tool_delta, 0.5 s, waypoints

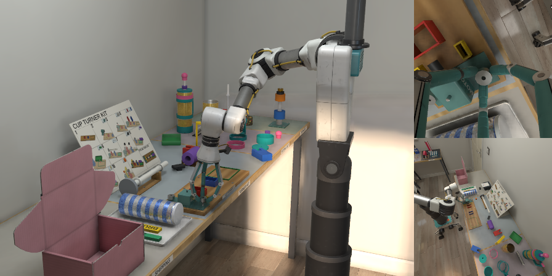R -10 820 1945, -12 99 5, 11 6 -99, 20, tips 0 -15 200, 16 9 199, -14 9 199. Base. Camera 869, 0 30 96, 100 0 0

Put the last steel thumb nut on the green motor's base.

R499501504500500500485t500511497i486492495m513492494 B500500500
